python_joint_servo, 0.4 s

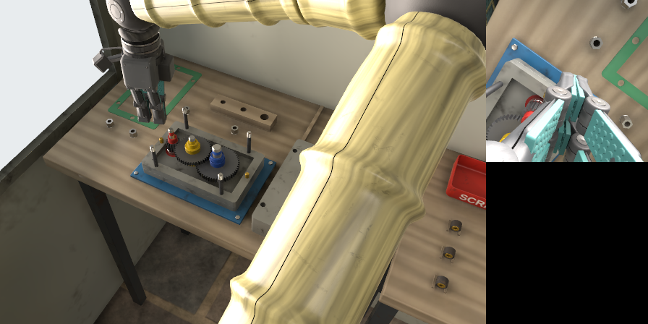R joints 120 24 58 104 -62 -68 -28, 694 -3 88, -7 2 -100, 100 6 -7, 0. Torso joints 536. Camera 116 -295 707, 62 12 -77, 20 -98 0
arm.servo_j([2.096, 0.418, 1.007, 1.807, -1.074, -1.184, -0.494])
arm.gripper.move(0.000)
torso.move(0.536)

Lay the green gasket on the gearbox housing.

arm.servo_j([1.934, 0.410, 1.164, 1.595, -1.010, -1.384, -1.315])
arm.gripper.move(0.023)
